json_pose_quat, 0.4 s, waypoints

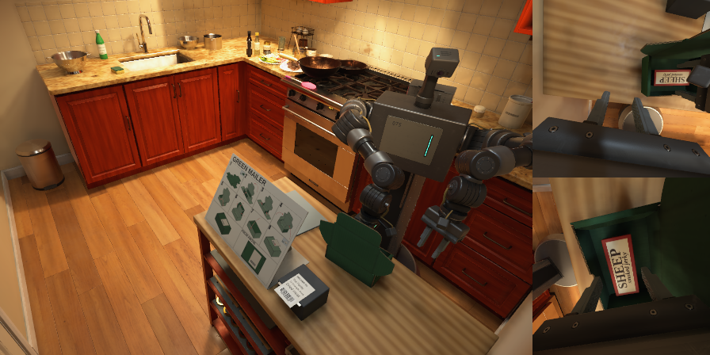R 598 8 83, 1 0 -100, 99 -16 1, 68. L 608 197 193, 19 -12 -97, -41 -91 4, 40. Base. Camera 1447 141 924, -69 -43 -58, -55 84 3
{"right": {"position": [0.598, 0.008, 0.083], "rotation": [0.003, 0.761, 0.649, 0.002], "gripper": 0.068}, "left": {"position": [0.608, 0.197, 0.193], "rotation": [0.041, 0.972, -0.207, 0.106], "gripper": 0.040}, "base": [0.000, 0.000, 0.000]}

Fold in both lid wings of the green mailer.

{"right": {"position": [0.590, -0.028, 0.127], "rotation": [0.028, 0.585, 0.811, 0.015]}, "left": {"position": [0.627, 0.189, 0.191], "rotation": [0.083, 0.928, -0.339, 0.128], "gripper": 0.024}}
